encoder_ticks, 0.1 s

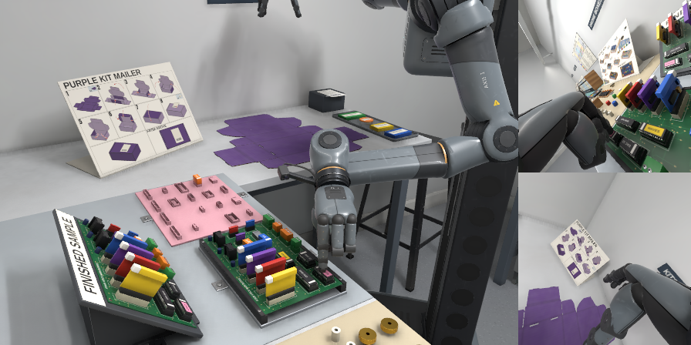R joints 49 74 -17 116 -110 93 -136, 507 -197 1239, 0 0 -100, 100 0 0, 96, tips 17 -13 122, 29 106 123, 6 107 125, -18 107 121. L joints -30 13 15 110 -41 -85 95, 222 600 901, -10 40 -91, 25 -88 -41, 0, tips 23 -44 81, 24 -48 124, 6 -44 75, -13 -40 67. Torso joints 755. Base. Camera 159 1225 1342, 26 -88 -41, -96 -28 0
2609,2890,1849,3372,801,3107,498,96,17,-13,122,29,106,123,6,107,125,-18,107,121,1703,2191,2213,3295,1576,1082,3126,0,23,-44,81,24,-48,124,6,-44,75,-13,-40,67,755,0,0,2048

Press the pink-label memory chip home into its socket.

2617,2884,1843,3370,797,3111,500,96,17,-13,122,29,106,124,6,107,125,-18,107,121,1707,2189,2210,3274,1575,1092,3137,0,23,-44,81,23,-47,124,6,-44,75,-13,-40,67,755,0,0,2048
